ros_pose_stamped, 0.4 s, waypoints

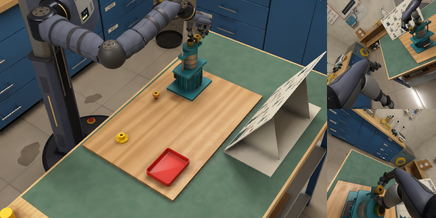R 580 17 237, 0 -1 -100, 64 77 0, 30, tips 16 23 124, 24 67 125, 7 69 126, -9 40 57, -22 41 52. L 392 328 331, 0 0 -100, -99 17 0, 96, tips 15 12 123, 21 -106 124, 4 -106 125, -13 -107 122, -28 -104 102. Base. Camera 908 -1399 1261, -23 68 -70, 96 29 -3
right_pose: {position: {x: 0.5796, y: 0.0168, z: 0.2365}, orientation: {x: 0.338, y: 0.941, z: -0.003, w: 0.000}}
right_gripper: {position: 0.0302}
right_thumb: {thumb_x: 0.0155, thumb_y: 0.0233, thumb_z: 0.1245}
right_index: {index_x: 0.0241, index_y: 0.0675, index_z: 0.1251}
right_middle: {middle_x: 0.0067, middle_y: 0.0694, middle_z: 0.1256}
right_ring: {ring_x: -0.0092, ring_y: 0.0405, ring_z: 0.0569}
right_little: {little_x: -0.0220, little_y: 0.0406, little_z: 0.0521}
left_pose: {position: {x: 0.3920, y: 0.3277, z: 0.3311}, orientation: {x: 0.644, y: -0.765, z: -0.002, w: 0.001}}
left_gripper: {position: 0.0960}
left_thumb: {thumb_x: 0.0151, thumb_y: 0.0120, thumb_z: 0.1231}
left_index: {index_x: 0.0211, index_y: -0.1057, index_z: 0.1242}
left_middle: {middle_x: 0.0040, middle_y: -0.1062, middle_z: 0.1253}
left_ring: {ring_x: -0.0125, ring_y: -0.1069, ring_z: 0.1215}
left_little: {little_x: -0.0281, little_y: -0.1044, little_z: 0.1022}
base: {forward: 0.0000, left: 0.0000, turn_left: 0.000}

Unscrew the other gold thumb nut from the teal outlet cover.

right_pose: {position: {x: 0.5795, y: 0.0178, z: 0.2359}, orientation: {x: 0.691, y: 0.723, z: -0.003, w: -0.001}}
right_gripper: {position: 0.0305}
right_thumb: {thumb_x: 0.0157, thumb_y: 0.0232, thumb_z: 0.1248}
right_index: {index_x: 0.0241, index_y: 0.0692, index_z: 0.1256}
right_middle: {middle_x: 0.0068, middle_y: 0.0696, middle_z: 0.1255}
right_ring: {ring_x: -0.0102, ring_y: 0.0404, ring_z: 0.0616}
right_little: {little_x: -0.0210, little_y: 0.0386, little_z: 0.0551}
left_pose: {position: {x: 0.3921, y: 0.3282, z: 0.3309}, orientation: {x: 0.644, y: -0.765, z: -0.002, w: 0.001}}
base: {forward: -0.0001, left: 0.0000, turn_left: 0.000}
